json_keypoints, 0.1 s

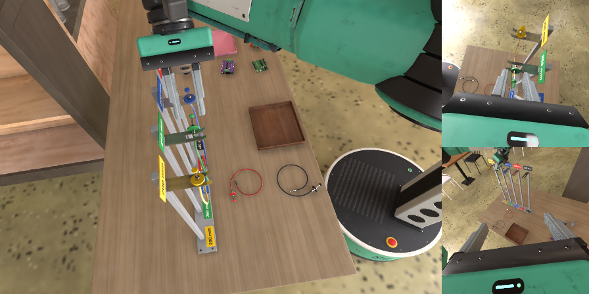R 572 -74 668, 21 83 -52, 97 -25 -1, 110. L 620 535 483, -39 51 -77, 80 61 0, 28. Camera 416 732 829, 30 -39 -87, -87 -49 -8
{"right": {"points": [547.4, -173.5, 730.5, 509.1, -58.3, 668.2, 635.1, -90.4, 667.2]}, "left": {"points": [666.6, 474.3, 575.2, 639.0, 549.9, 483.0, 600.6, 520.7, 483.1]}}

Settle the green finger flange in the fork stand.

{"right": {"points": [547.8, -173.5, 730.4, 509.5, -58.2, 668.1, 635.5, -90.2, 667.1]}, "left": {"points": [666.2, 475.6, 573.2, 638.7, 551.2, 480.9, 600.2, 521.9, 481.1]}}
